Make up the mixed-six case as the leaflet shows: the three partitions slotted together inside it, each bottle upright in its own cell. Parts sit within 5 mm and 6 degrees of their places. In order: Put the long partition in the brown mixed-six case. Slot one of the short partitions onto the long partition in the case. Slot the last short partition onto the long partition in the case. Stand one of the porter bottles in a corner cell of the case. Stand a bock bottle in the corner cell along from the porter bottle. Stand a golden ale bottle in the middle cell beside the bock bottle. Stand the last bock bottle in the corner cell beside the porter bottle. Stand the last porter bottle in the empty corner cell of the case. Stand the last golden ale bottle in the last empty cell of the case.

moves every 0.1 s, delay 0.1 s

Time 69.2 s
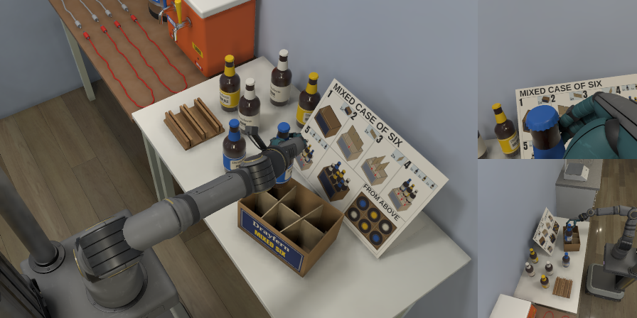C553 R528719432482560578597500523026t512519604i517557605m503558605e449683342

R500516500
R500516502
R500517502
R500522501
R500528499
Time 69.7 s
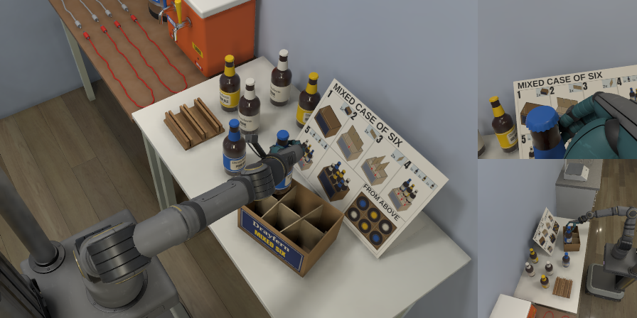C553 R528727433482560578597500523026t511519604i517557605m503558605e452685340

R500538498
R501545498
R500548499
R500547499
R499540500
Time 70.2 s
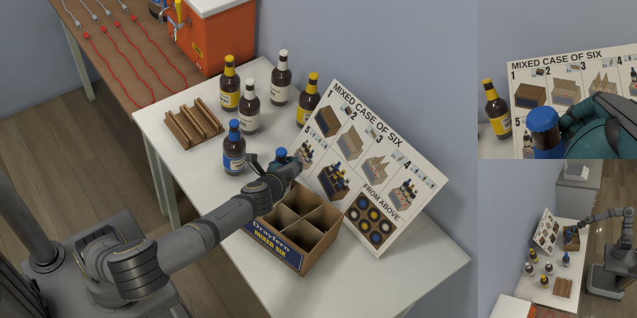C553 R528745432482560578597500523026t511519604i517557605m503559605e459691336

R500531499
R500520500
R500513500t503517496i500489497m501494498
Rt501506499i500496499m500498499
Rt500499500i500501500m500501500
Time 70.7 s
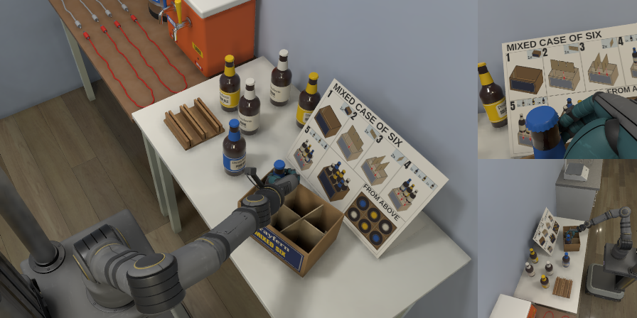C553 R528756433482560578597500523026t511519604i517557605m503559605e466699333

Rt499499500i500501500m500501500
Rt499498500i500501500m500502500
Rt500498500i500502500m500502500
Rt500495500i500506500m500506500
Rt501494500i500508500m500508500
R500500500t501496500i501507500
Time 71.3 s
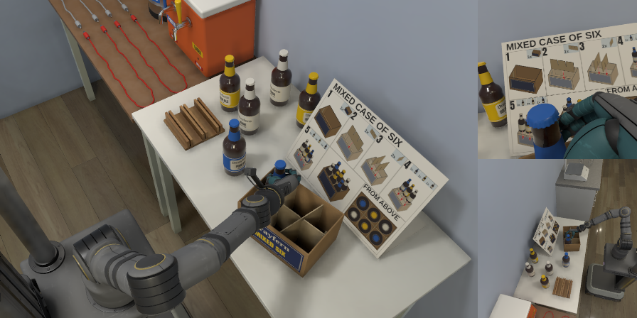C553 R528756432482560578597500523034t511515604i517562606m503563605e466699333

Ri501503500m501502500
Ri501500500
Rt501500500i500499500
Rm500499500
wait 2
R501495497t500499500i500501500m500501500
R501488495
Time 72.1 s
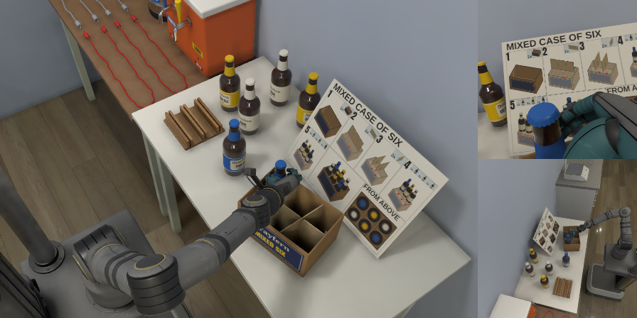C553 R528756432482560578597500523043t513512604i518568606m504567605e466699332

R501479495
R501472499
R500468509
R498469521
R495476537500499500500
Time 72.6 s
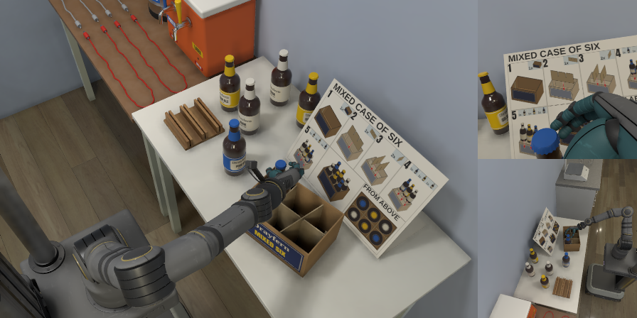C553 R528747432482560578597500523045t513511604i518568606m504568605e462694334

R493484549
R491491558500497500500
R490496563501496500500
R490498565502492501500
R491499566502490501500
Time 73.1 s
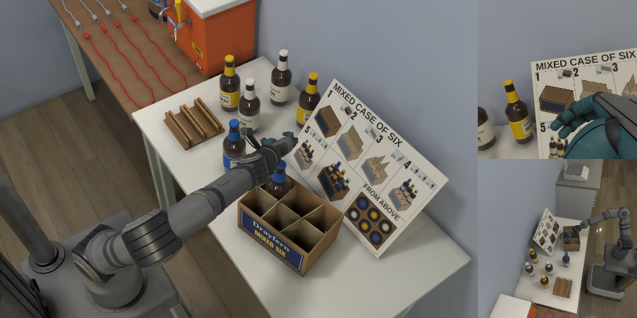C553 R525741451480560577597500525045t513511604i518568606m504568605e464688349

R492500566503486501500
R492500567503484501500
R492501566504483501500
R491501565503483502500
R492502560503486501500
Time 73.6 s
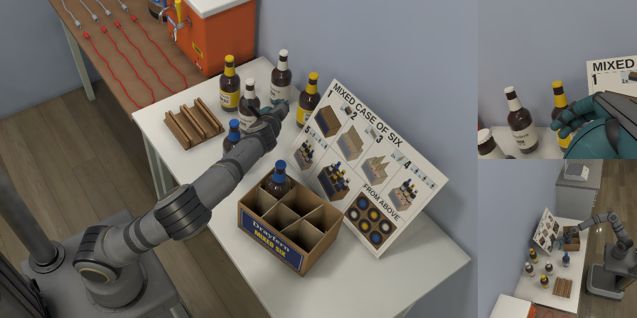C553 R520741481462556573589500546045t513511604i518568606m504568605e475695366

R493501553502488501500
R495501540502492500500
R496500528502495500500
R498500515501498500500
hold
